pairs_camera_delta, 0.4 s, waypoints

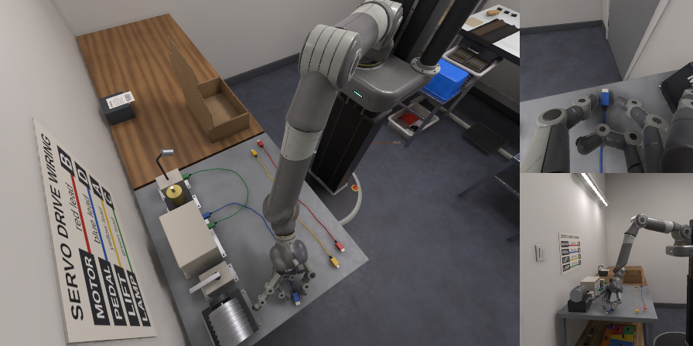R 107 365 757, 17 96 23, -96 21 -16, 28, tips 0 -26 176, 30 125 157, 0 24 178, -30 -25 119. Camera 1669, 1 -54 -84

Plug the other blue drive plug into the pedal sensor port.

position x=+1 y=+7 z=+11 rotation rx=+0.1 ry=+0.1 rz=-0.1 grip=-1 thumb thumb_x=+0 thumb_y=+0 thumb_z=+0 index index_x=+0 index_y=+2 index_z=-3 middle middle_x=+0 middle_y=+0 middle_z=+0 ring ring_x=+0 ring_y=+0 ring_z=+0
